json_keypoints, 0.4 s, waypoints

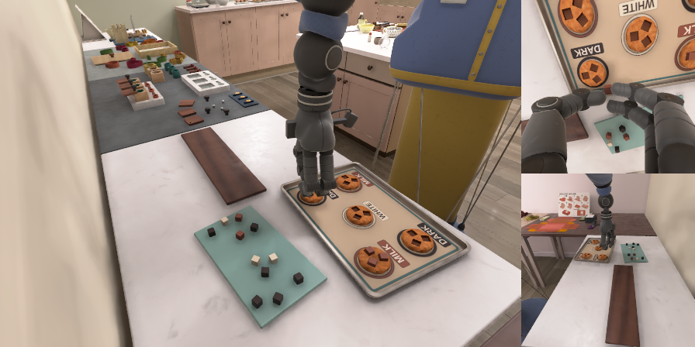R 748 -106 843, 1 0 -100, 63 77 1, 3, tips 0 -15 159, 15 14 161, -15 9 159. Camera 1164 144 1219, -60 -55 -58, -66 75 -5
{"arm": {"points": [746.0, -105.9, 963.3, 740.1, -114.7, 843.2, 755.0, -96.6, 843.4], "thumb": [0.0, -14.7, 158.7], "index": [15.2, 13.5, 161.0], "middle": [-15.2, 8.9, 159.1]}}

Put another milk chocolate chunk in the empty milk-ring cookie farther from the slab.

{"arm": {"points": [651.2, -95.4, 961.1, 645.4, -102.6, 841.1, 657.6, -86.7, 841.2], "thumb": [0.0, -11.3, 156.7], "index": [15.2, 9.5, 159.2], "middle": [-15.2, 8.7, 159.0]}}
